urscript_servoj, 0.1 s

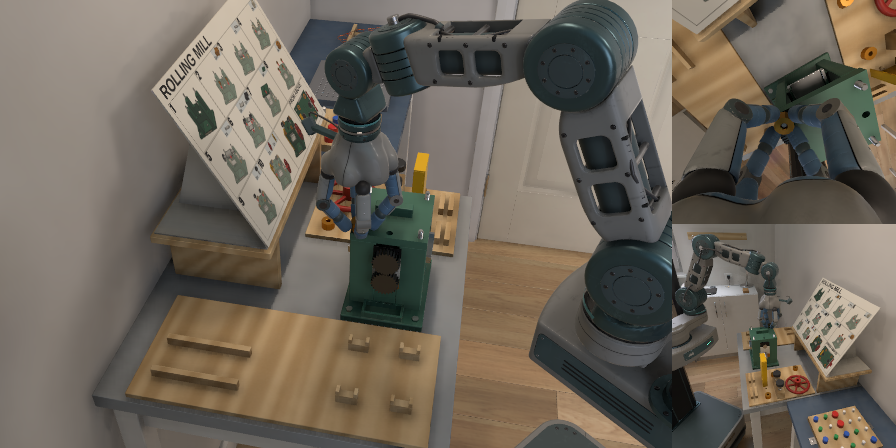R joints -94 77 22 93 1 66 141, 432 276 172, -2 -2 -100, -58 -82 3, 21, tips 0 -20 158, 21 0 157, 0 20 158, -20 0 157. Torso joints 592. Base. Camera -187 835 849, 60 -49 -63, -63 -77 0
servoj([-1.6421, 1.3502, 0.3819, 1.6305, 0.0258, 1.1528, 2.4522])
rq_move(221)
set_thumb([0.000, -0.020, 0.158])
set_index([0.021, 0.000, 0.157])
set_middle([0.000, 0.020, 0.158])
set_ring([-0.020, 0.000, 0.157])
set_torso([0.592])
set_base([0.000, 0.000, 0.0000])

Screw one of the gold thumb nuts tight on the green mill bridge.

servoj([-1.6362, 1.3509, 0.3810, 1.6323, 0.0081, 1.1541, 2.7672])
rq_move(217)
set_thumb([0.000, -0.022, 0.158])
set_index([0.023, 0.000, 0.157])
set_middle([0.000, 0.022, 0.158])
set_ring([-0.022, 0.000, 0.157])
set_base([0.000, 0.000, 0.0001])
